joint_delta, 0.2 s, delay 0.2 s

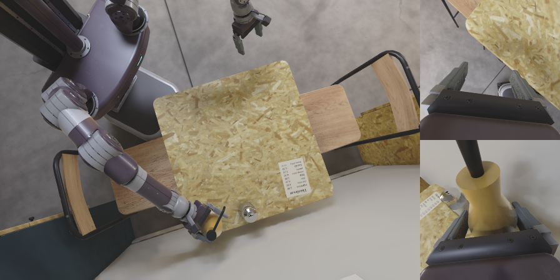R joints 17 39 31 65 148 17 25, 705 -352 876, 85 -10 -52, -11 -99 0, 94. L joints 26 16 30 91 33 29 111, 500 336 880, 38 -11 -92, -27 -96 1, 94. Torso joints 599. Camera 591 -178 1855, -5 10 -99, 89 46 0

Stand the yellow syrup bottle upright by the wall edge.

R500498504502503499496501 L500501500500499500501500
